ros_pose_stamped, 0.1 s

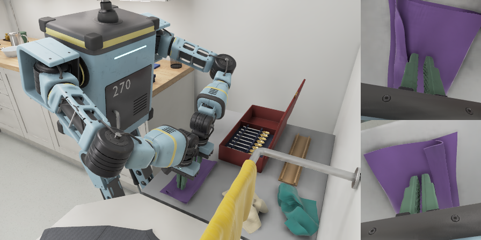R 342 -71 20, -9 0 -100, -100 0 9, 5. L 337 55 27, -11 0 -99, 99 -1 -11, 10. Base. Camera 747 -718 750, -45 73 -50, 86 51 -2
right_pose: {position: {x: 0.3422, y: -0.0706, z: 0.0201}, orientation: {x: 0.707, y: -0.706, z: -0.033, w: 0.034}}
right_gripper: {position: 0.0053}
left_pose: {position: {x: 0.3370, y: 0.0547, z: 0.0271}, orientation: {x: -0.709, y: -0.703, z: 0.039, w: 0.041}}
left_gripper: {position: 0.0102}
base: {forward: 0.0000, left: 0.0000, turn_left: 0.000}

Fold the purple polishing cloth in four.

right_pose: {position: {x: 0.3422, y: -0.0706, z: 0.0161}, orientation: {x: 0.707, y: -0.706, z: -0.033, w: 0.034}}
right_gripper: {position: 0.0077}
left_pose: {position: {x: 0.3381, y: 0.0538, z: 0.0231}, orientation: {x: -0.709, y: -0.703, z: 0.039, w: 0.041}}
left_gripper: {position: 0.0132}
base: {forward: -0.0001, left: 0.0000, turn_left: 0.000}
